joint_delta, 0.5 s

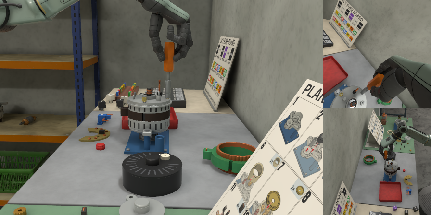R joints 24 19 99 8 -82 -12, 650 -205 256, 0 0 -100, 98 -19 0, 20, tips 20 37 148, 31 78 149, 8 74 148, -13 50 70. Torso joints 817. Base. Camera 237 -950 323, 45 86 -25, 89 -46 2

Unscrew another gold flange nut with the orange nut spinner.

R569598343748381050485t500507499i500496499m500498500r500502498 B500500500
